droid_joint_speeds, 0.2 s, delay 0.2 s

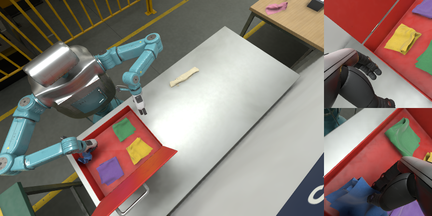R joints 105 45 -92 119 94 -82 -18, 421 -177 89, 2 -49 -87, -3 87 -49, 0, tips 16 37 125, 22 50 125, 5 49 125. L joints 126 66 -97 134 84 -77 59, 432 221 178, -17 -1 -99, -97 20 16, 55, tips 15 -12 125, 21 -82 125, 4 -82 125. Torso joints 209. Base. Camera 824 124 1039, -32 21 -92, 63 77 -4

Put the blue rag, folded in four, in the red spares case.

[-0.07, -0.33, -0.14, -0.12, -0.19, 0.00, 0.23, 1.00, 0.000, 0.000, 0.000, 0.000, 0.000, 0.000, 0.000, 0.000, 0.000, 0.00, 0.00, 0.00, -0.01, 0.00, 0.00, 0.00, 0.42, 0.000, 0.000, 0.000, 0.000, 0.000, 0.000, 0.000, 0.000, 0.000, -0.001, 0.000, 0.000, 0.00]
